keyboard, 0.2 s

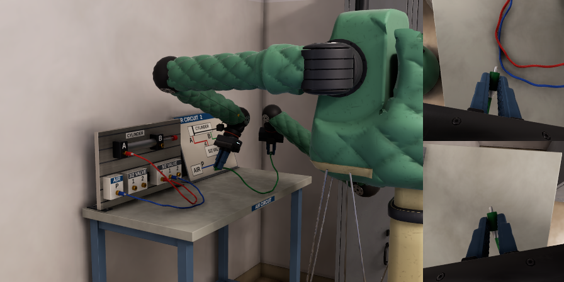R 274 442 2462, 4 88 47, 98 6 -20, 13. L 26 429 2082, -39 88 -28, -60 -1 80, 13. Base. Camera 1381, 0 16 99, 100 0 0

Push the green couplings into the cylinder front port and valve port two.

R> a35 r8 s27 q8 j2 x13 L> a18 r14 w9 i1 e8 x13
